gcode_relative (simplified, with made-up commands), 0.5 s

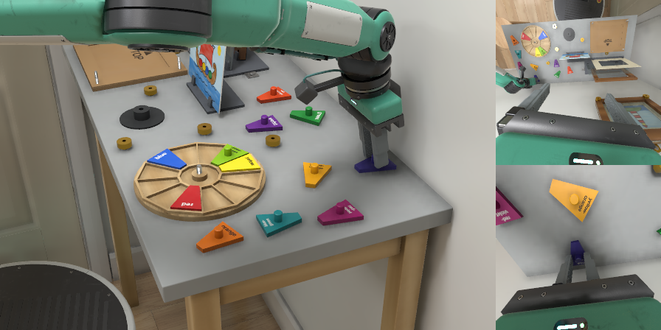R 720 -224 824, 19 5 -98, -25 97 0, 23. L 516 86 1308, 0 0 -100, 0 100 0, 110. Camera 425 -1093 1383, 9 84 -54, 99 -13 -2

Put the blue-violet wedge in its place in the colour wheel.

T1 G91 G1 X0.0 Y0.0 Z0.0 A0.0 B0.0 C0.0 S0.0
T2 G91 G1 X-0.4 Y0.0 Z0.2
